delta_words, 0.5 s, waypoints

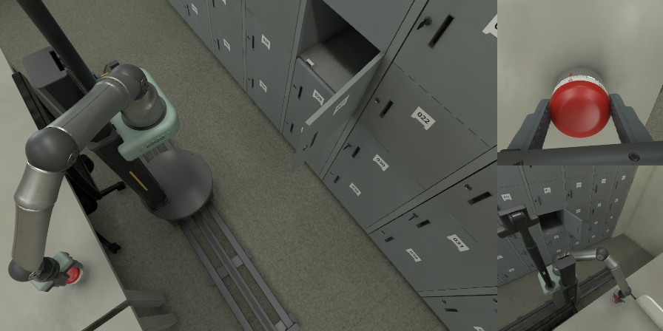R -592 1090 87, 0 100 -1, 62 0 79, 61. Camera 1114, 0 92 40, 100 0 0

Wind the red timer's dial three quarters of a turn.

R down 10 cw 12 close 10
